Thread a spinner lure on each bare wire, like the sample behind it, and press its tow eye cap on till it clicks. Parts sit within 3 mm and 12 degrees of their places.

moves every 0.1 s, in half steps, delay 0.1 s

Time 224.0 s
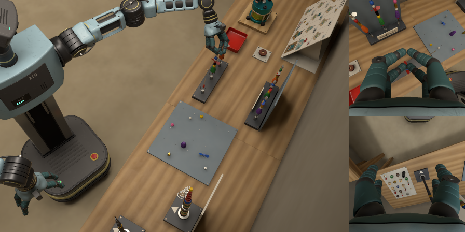C562 R407776325500600500574500567112t519434631i519566631m481566631r481434631e333735336 L563802494535574443415500447000t519507631i519492631m481492631r481507631e468767513

L492506501t500485492i500522488m500523487r500477487
L494508499t500489495i500515492m500516492r500484492
L496510499t500497499i500505498m500504498r500496498
L498514500i500504498m500503498r500497498
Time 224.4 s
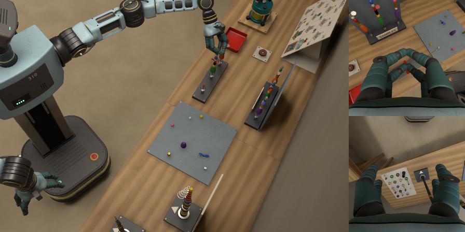C562 R407776325500600500574500567112t519434631i519566631m481566631r481434631e333735336 L562802494535574443415500447000t519505631i519494631m481495630r481504631e467769513

L500518502m500502498
L500520502t500498499m500501499r500499499
L502524502
L502526500m500500499r500500499
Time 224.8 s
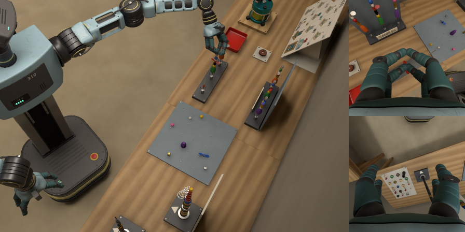C562 R407776325500600500574500567112t519434631i519566631m481566631r481434631e333735337 L562803494535574443415500447000t519505631i519493631m481495629r481504630e468768513

L504528503i500504498m500499500r500500499
Lr500500499
Lr500501500
Lm500505499r500497499
